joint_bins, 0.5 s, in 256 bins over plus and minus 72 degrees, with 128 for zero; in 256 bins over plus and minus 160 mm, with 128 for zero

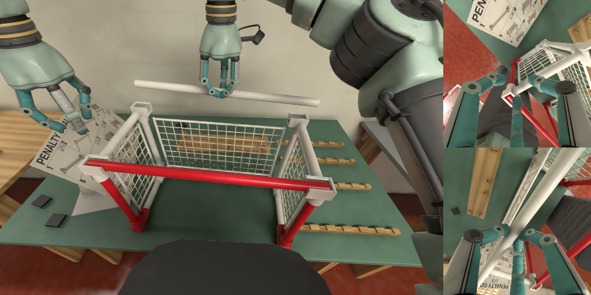R joints 114 0 -88 56 -120 132 17, 539 30 391, 0 0 -100, -99 11 0, 11, tips 0 -24 146, 4 7 144, -7 7 143. L joints 131 59 -103 107 -112 133 -9, 404 332 384, 0 0 -100, 99 -16 0, 44, tips 0 30 147, 26 -15 147, -26 -15 147. Torso joints 306. Base. Head 3 44. Camera 108 7 614, 72 4 -70, 5 -100 0

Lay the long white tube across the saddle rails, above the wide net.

122 128 132 132 123 126 131 0 128 128 128 128 128 128 128 128 128 128 128 128 128 128 128 128 80 128 128 128 128 128 128 128 128 128 129 128 128 128 128 128
